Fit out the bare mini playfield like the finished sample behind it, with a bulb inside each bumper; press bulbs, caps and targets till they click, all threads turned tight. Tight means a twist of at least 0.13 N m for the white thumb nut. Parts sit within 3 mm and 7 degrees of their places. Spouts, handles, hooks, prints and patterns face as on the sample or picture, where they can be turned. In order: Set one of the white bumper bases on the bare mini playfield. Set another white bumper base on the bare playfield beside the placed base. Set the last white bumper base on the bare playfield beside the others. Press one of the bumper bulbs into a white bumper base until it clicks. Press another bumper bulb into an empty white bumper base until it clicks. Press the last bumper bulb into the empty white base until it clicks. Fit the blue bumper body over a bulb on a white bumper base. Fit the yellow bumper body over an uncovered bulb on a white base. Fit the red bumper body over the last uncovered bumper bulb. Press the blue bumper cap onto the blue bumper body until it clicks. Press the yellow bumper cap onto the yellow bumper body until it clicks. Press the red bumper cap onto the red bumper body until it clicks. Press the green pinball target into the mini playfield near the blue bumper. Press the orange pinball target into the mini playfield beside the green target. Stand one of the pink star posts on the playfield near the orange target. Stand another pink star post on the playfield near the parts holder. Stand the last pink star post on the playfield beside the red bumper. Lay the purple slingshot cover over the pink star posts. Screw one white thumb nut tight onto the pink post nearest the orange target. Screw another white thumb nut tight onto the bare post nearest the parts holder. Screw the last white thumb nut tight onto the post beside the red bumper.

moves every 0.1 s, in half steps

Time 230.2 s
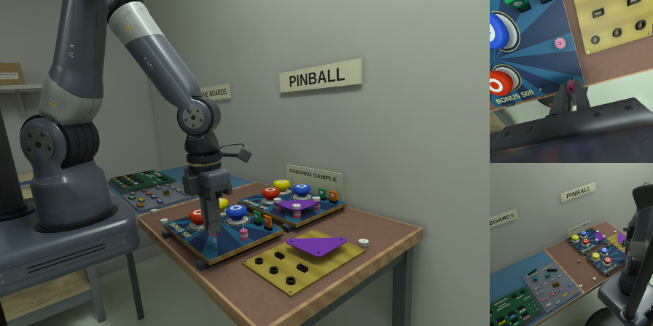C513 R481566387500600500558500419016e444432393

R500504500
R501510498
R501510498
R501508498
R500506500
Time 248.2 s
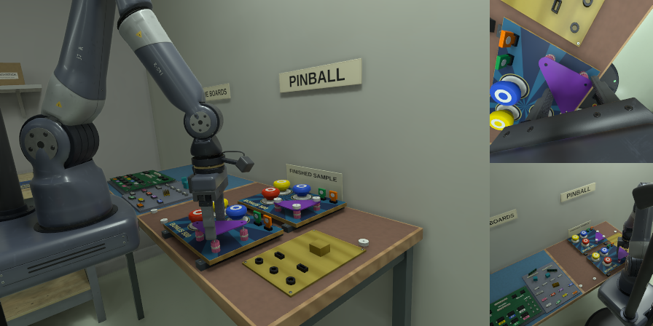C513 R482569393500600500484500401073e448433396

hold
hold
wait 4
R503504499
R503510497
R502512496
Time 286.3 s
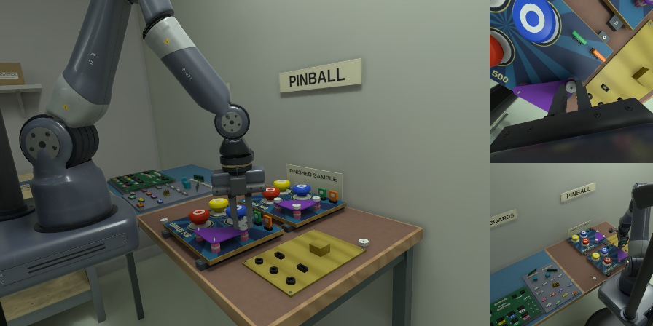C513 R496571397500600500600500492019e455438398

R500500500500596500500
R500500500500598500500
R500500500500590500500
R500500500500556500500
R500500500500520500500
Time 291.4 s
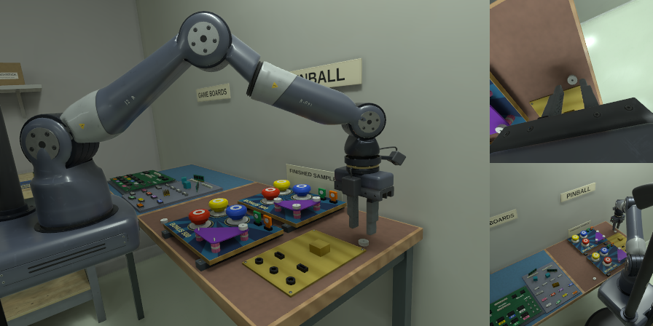C513 R560576393500600501555501416033e487474396

R501510498498480499500
hold
hold
hold
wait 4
R498508499
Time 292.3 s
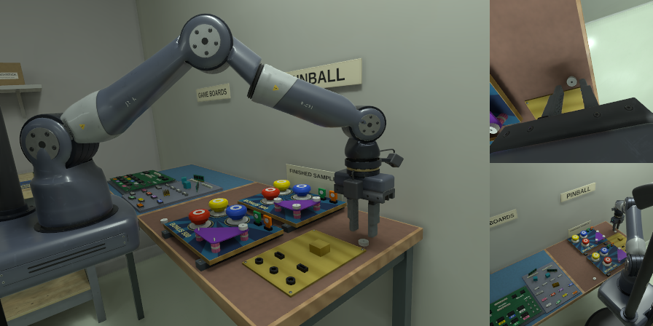C513 R560577393500600500560500420033e488475396

R499520497
R499522497
R498518499
R498512499
R498510499500500500467
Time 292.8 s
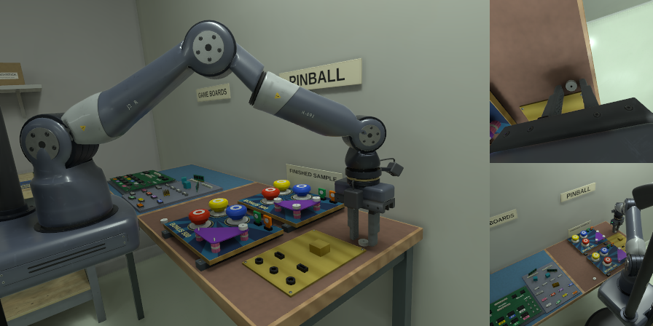C513 R560582392500600500560500420033e489478395

R498506499
hold
hold
hold
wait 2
R497490501
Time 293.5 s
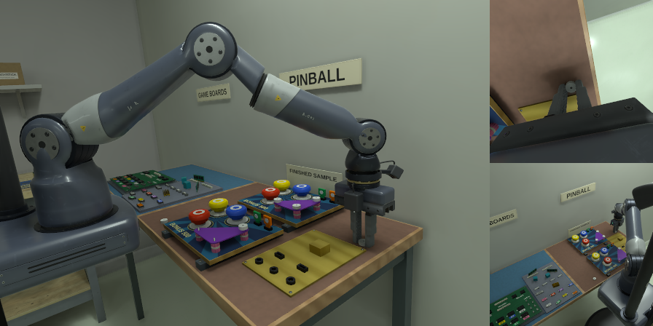C513 R560583392500600500560500420019e489479395

R497480501500498500500
R496468500500486500500
R494462500500472500500
R484458498500466500500
R473460497502464501500
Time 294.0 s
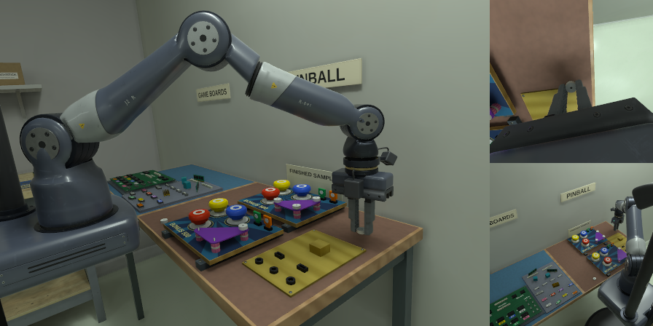C513 R559575392500600500573500431019e486473396

R460460497502464501500
R450466496500464500500
R443472496500464500500
R441476497500464500500
R437480496500464500500
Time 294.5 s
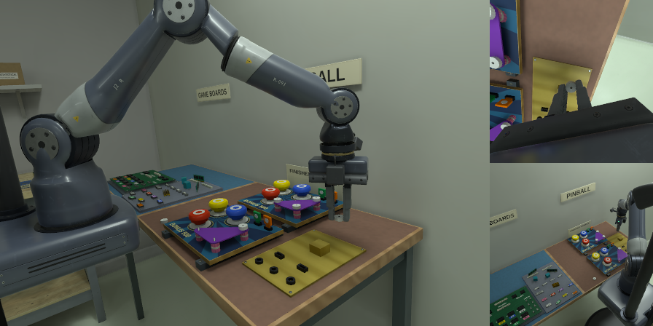C513 R546567391500600501592500460019e477458395

R437486496500462500500
R437488496500462500500
R439490496499464502500
R437492496499462502500
R437494496500462500500
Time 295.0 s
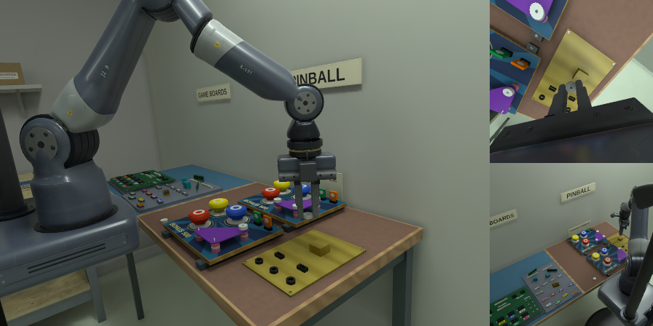C513 R529564390500600500600500494019e467448394

R435494495500462500500
R437496496500462500500
R437498496500462500500
R437498496500462500500
R437500496499462502500
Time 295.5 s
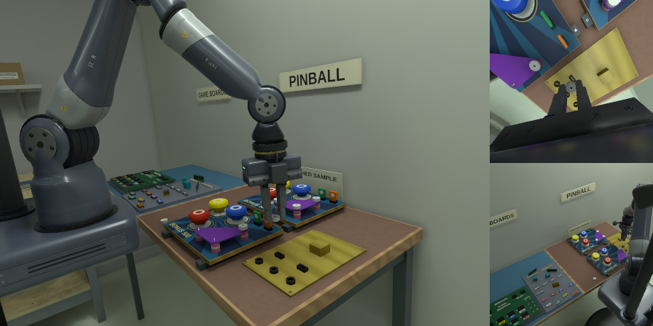C513 R514564389500600500596500526019e458440394

R436502497499462502500
R439502496500464500500
R437502496500464500500
R437504496502462501500
R439506496502462501500
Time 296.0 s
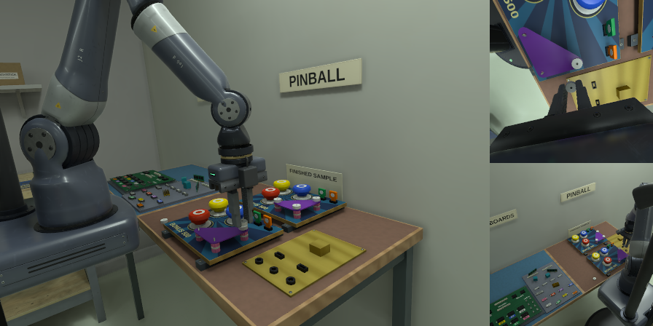C513 R497564388500600500581500558019e450435393

R445506497500464500500
R451506497500464500500
R460506497500464500500
R468508498500464500500
R479508498500466500500
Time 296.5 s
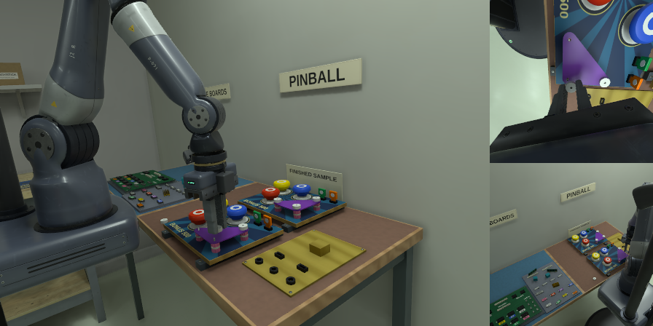C513 R483567387500600501554499584019e445432392

R486506498500468500500
R494504500498480499500
hold
hold
hold
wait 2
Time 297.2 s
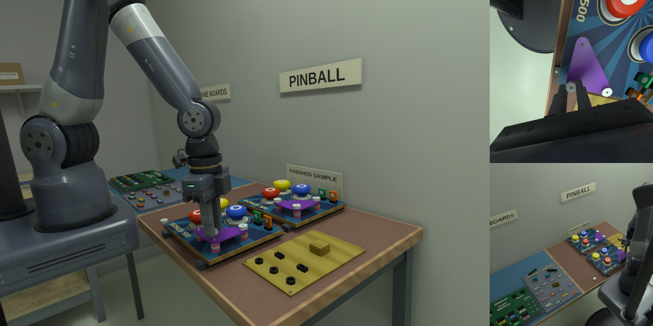C513 R481568386500600500540500592019e445432392

R500500500
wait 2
R500506500
R500512500
R500512500
R500510500
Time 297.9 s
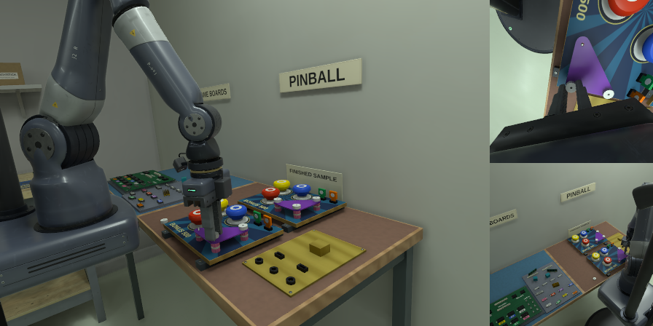C513 R482570386500600500540500592019e447434392

R500508500
R500506500
hold
hold
R500504500502546501500
R500504500502592501500
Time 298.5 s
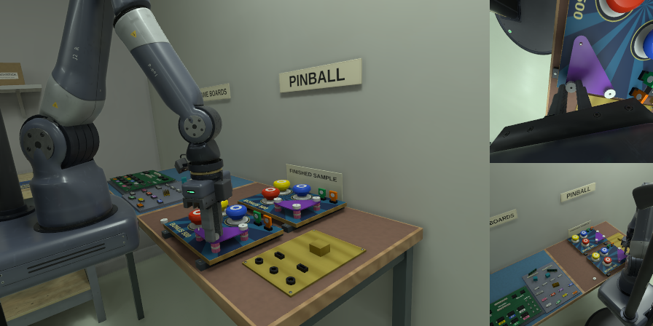C513 R482570386500600500552500585019e448434392

R500504500500610500500
R500504500500612500500
R500504500502614501500
R500504500500614500500
R500504500500612500500
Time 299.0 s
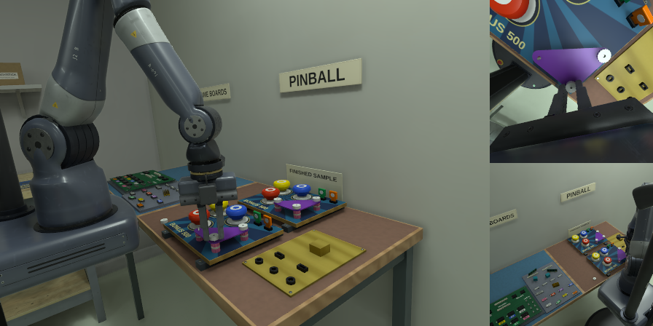C513 R481570386500600500600500500019e448434392

R500504500500614500500
R500504500500614500500
R500504500500612500500
R500504500500612500500
R500504500500614500500
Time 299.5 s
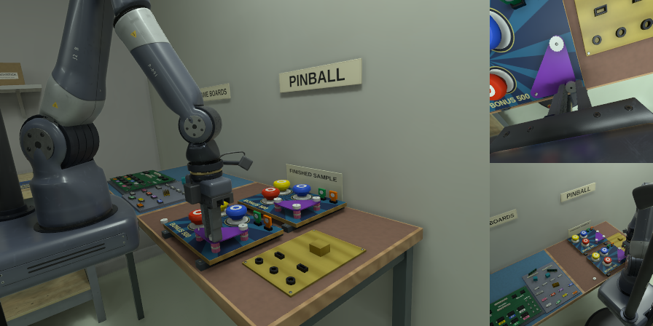C513 R481570386500600500550500413019e448434392

R500504500500612500500
R500504500500612500500
R502504501500614500500
R500504500500614500500
R500504500500612500500
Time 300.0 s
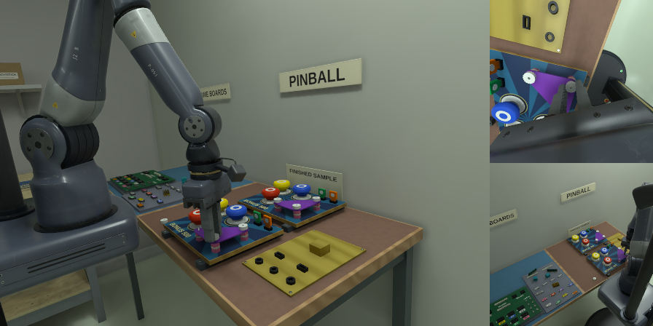C513 R481570387500600501450500413019e448434392

R500502500500614500500
R500502500500614500500
R500502500500612500500
R501502498500612500500
R501502498500612500500
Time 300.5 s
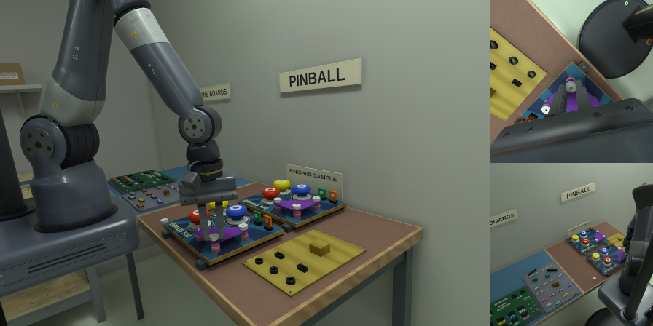C513 R481571387500600501401500489019e448434392

R501502498500612500500
R501502498500612500500
R501502498500614500500
R501502498500614500500
R500502500500614500500
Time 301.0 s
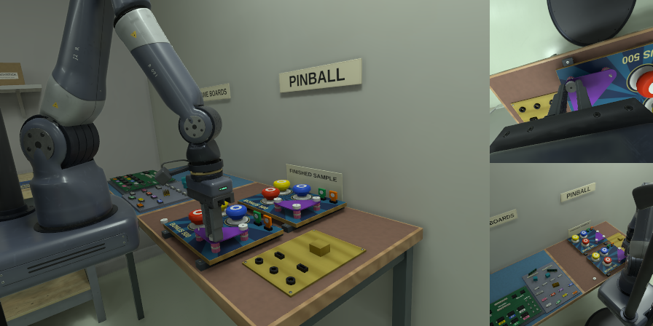C513 R482571387500600500449500586019e448434392

R500502500500606500500
R500502500500568500500
hold
hold
hold
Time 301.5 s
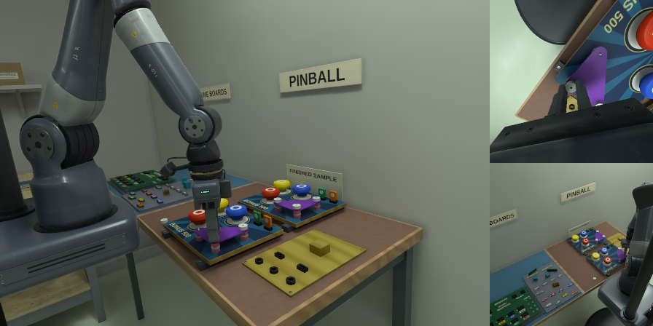C513 R482571386500600500497500600019e448434392

R500502500500454500510
R500502500500408500508
R498502499500390500500
R498500499500390500500
R500498500500388500500
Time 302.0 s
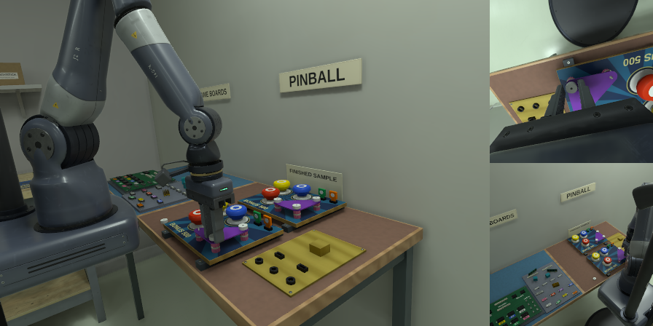C513 R482571386500600500430500571027e449434392

R500498500500388500500
R500500500500388500500
R500500500500388500500
R500500500500388500500
R498498499500390500500
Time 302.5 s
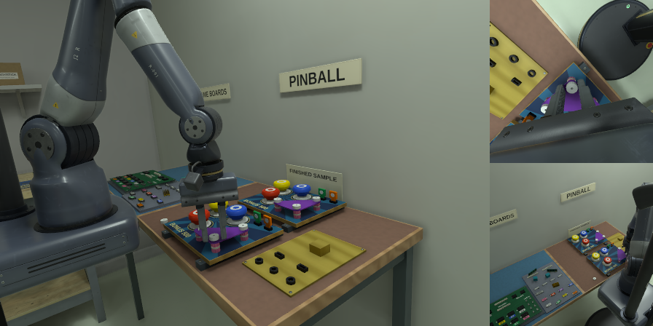C513 R482571387500600500401500485027e449434392

R498498499500390500500
R500500500500388500500
R500500500500388500500
R500500500500388500500
R500500500500388500500
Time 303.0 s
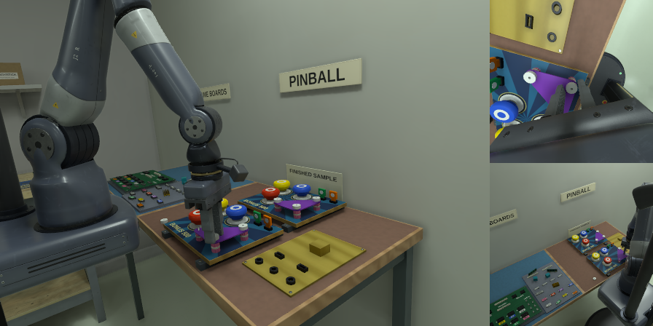C513 R482571386500600500473500404027e449434392

R500500500500390500500
R498498499500390500500
R498498499500388500500
R500500500500388500500
R500500500500388500500
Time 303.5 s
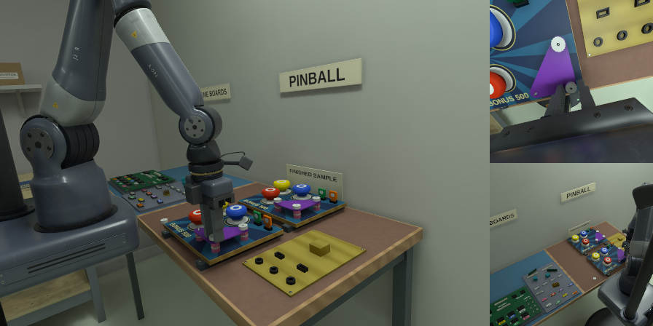C513 R482571386500600501570500428027e449434392

R500500500500390500500
R498498499500388500500
R498498499500386500500
R500500500500388500500
R500500500500390500500
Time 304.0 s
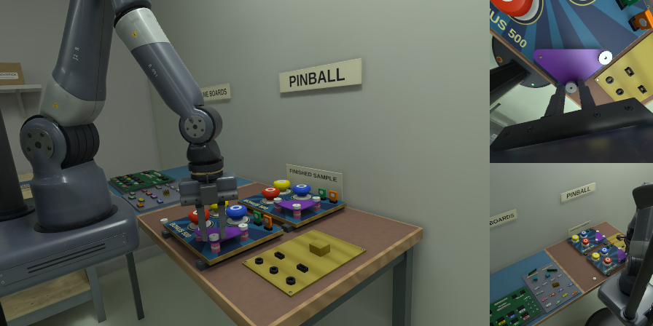C513 R482571386500600500597500524027e449434392

R500500500501388498500
R500498500501388498500
R498498499500404500473
R498500499500480500500
R500500500500566500500
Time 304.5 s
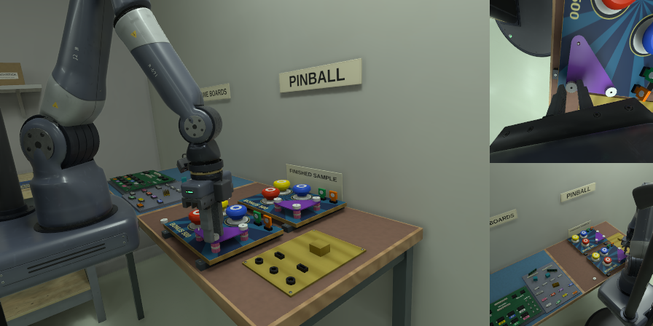C513 R482570386500600500549500587023e448434392

R500500500500606500500
R500500500500610500500
R500500500500612500500
R500500500500612500500
R500500500500612500500
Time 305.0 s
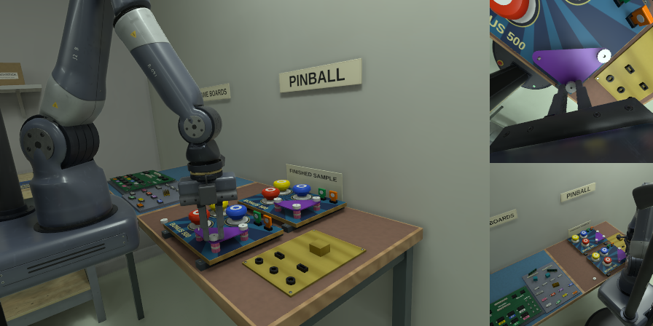C513 R481571386500600500600500499019e448434392

R500500500500612500500
R500500500500612500500
R500500500500610500500
R502500501500612500500
R502500501500612500500
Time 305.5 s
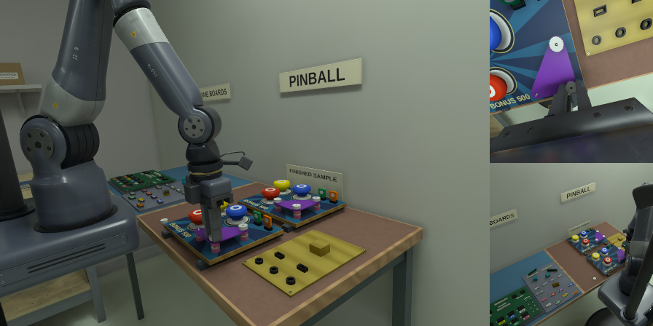C513 R481571386500600500549500413019e448434392

R502500501500612500500
R502500501502612501500
R502500501503612499500
R501500498503610499500
R501500498503610499500
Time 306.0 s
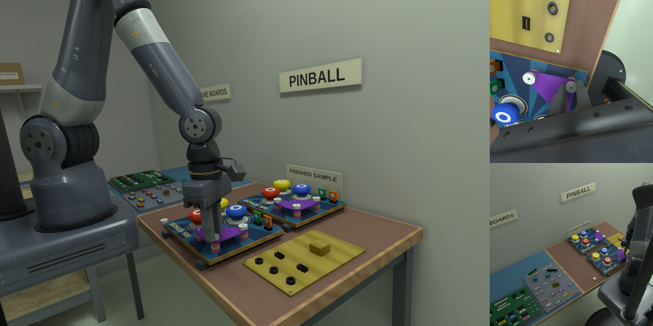C513 R481571387500600500450499414019e448434392

R501500498501612498500
R501500498501610498500
R501500498501612498500
R501500498501612498500
R501500498501612498500
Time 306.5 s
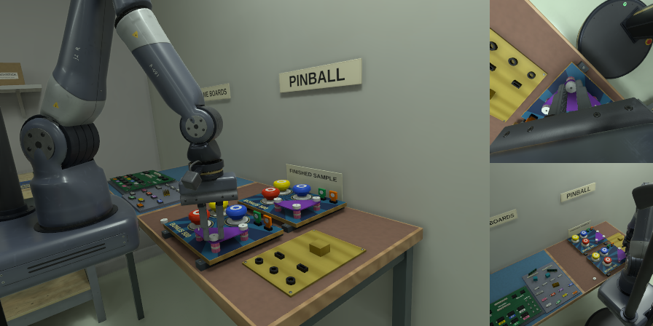C513 R481571387499600500400499500019e449434392

R501500498501612498500
R501500498499612497500
R501500498499612497500
R501500498499612497500
R501500498497612497500
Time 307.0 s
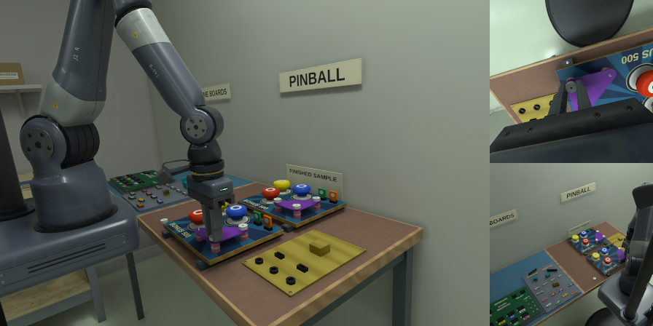C513 R482571387499600502450498587019e449434391

R500500500496604498500
R500500500496566498500
hold
hold
hold
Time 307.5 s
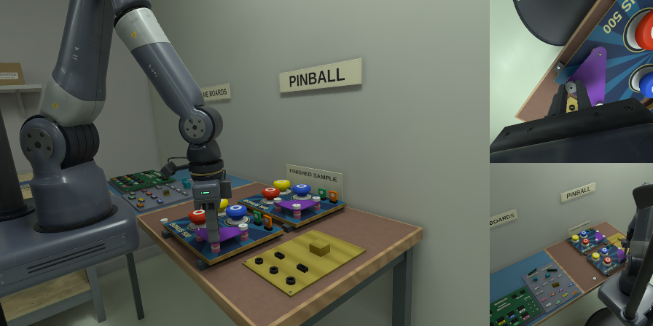C513 R482571386500600501498499600019e449434391

R498500499498452499510
R498500499498406499508
R498500499497390497500
R500500500497388497500
R500500500499388497500
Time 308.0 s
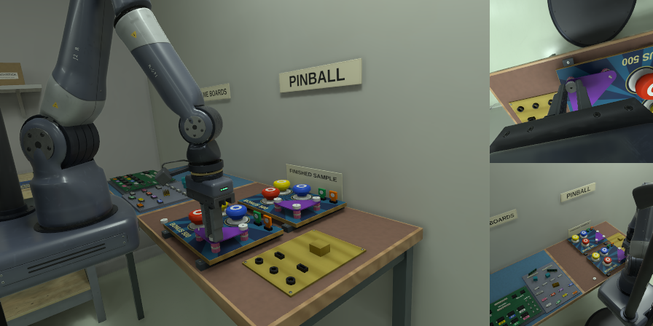C513 R482571387500600501430499572020e449434392

R500500500498388499500
R499500497498388499500
R500500500501388498500
R500500500501388498500
R500498500500390500500
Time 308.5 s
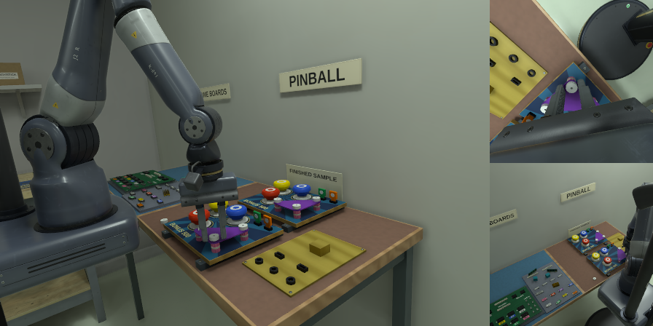C513 R482571387500600501403500475027e449434392

R498498499500390500500
R500500500500390500500
R500500500500388500500
R500500500500388500500
R498500499500388500500
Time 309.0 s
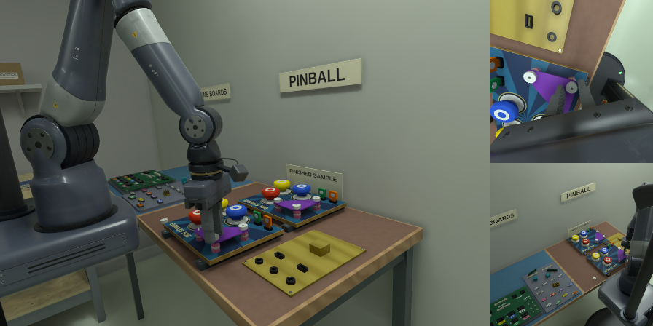C513 R482571387500600501473500404027e449434392

R498500499500388500500
R500500500500388500500
R500498500500388500500
R500498500500388500500
R500500500500390500500
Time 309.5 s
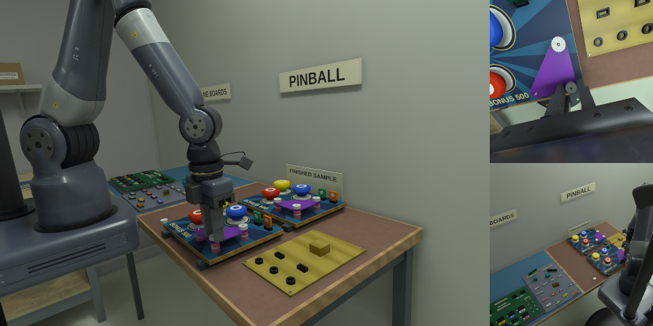C513 R482571386500600500569500428027e448434392

R500500500500388500500
R500500500500388500500
R498500499500390500500
R498500499500388500500
R500498500501388498500
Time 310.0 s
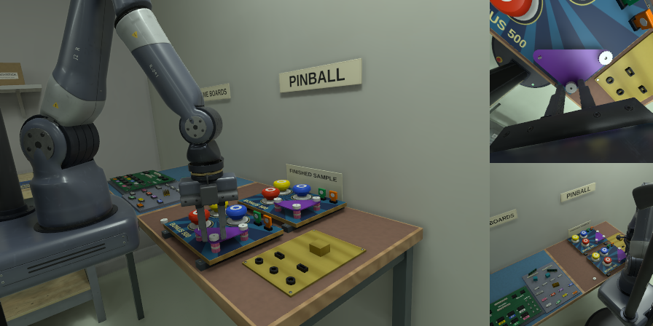C513 R481571386500600500597500524027e449434392

R500498500501388498500
R500500500500390500500
R500500500500404500473
R500500500500480500500
R498500499500564500500
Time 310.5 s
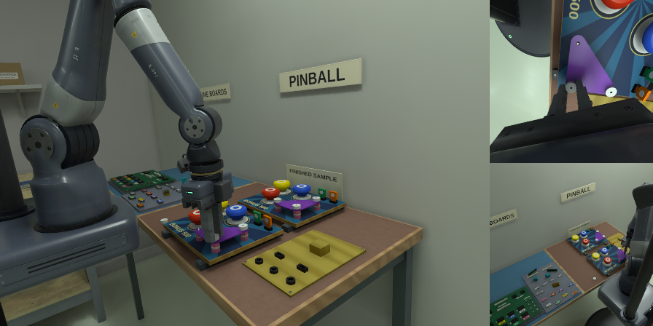C513 R482571386500600500554500584019e449434392

R500500500500604500500
R500500500500612500500
R500500500500612500500
R500500500500612500500
R500500500500612500500
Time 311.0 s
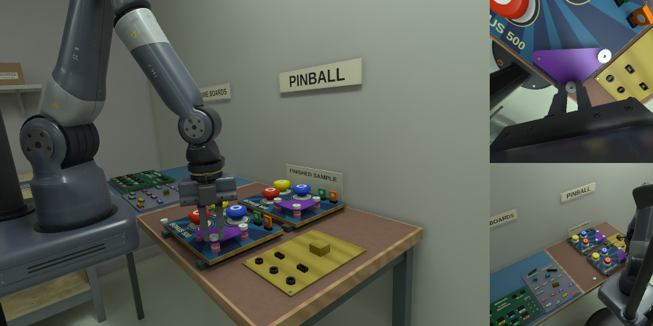C513 R481571386500600500600500499019e448434392

R502500501500612500500
R502500501500612500500
R502500501500612500500
R502500501500614500500
R502500501500612500500
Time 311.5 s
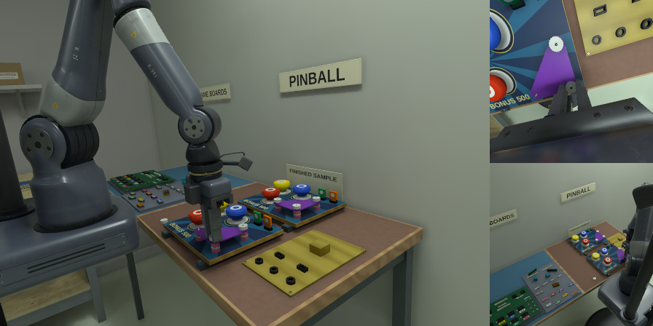C513 R481571386500600500549500413019e448434392

R502500501500610500500
R502500501500612500500
R503500499500612500500
R503500499500612500500
R503500499500614500500
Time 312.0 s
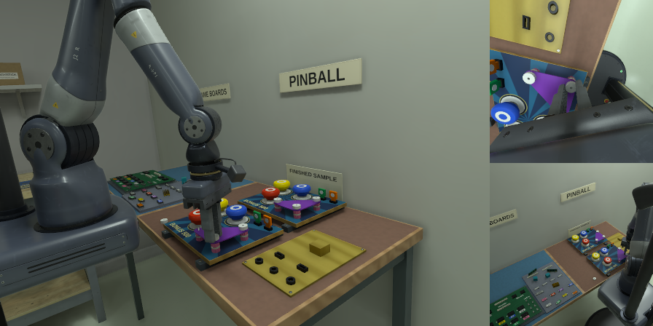C513 R481571387500600500459500409019e449434392

R503500499500612500500
R501500498500610500500
R501500498500612500500
R501500498500612500500
R501500498500612500500
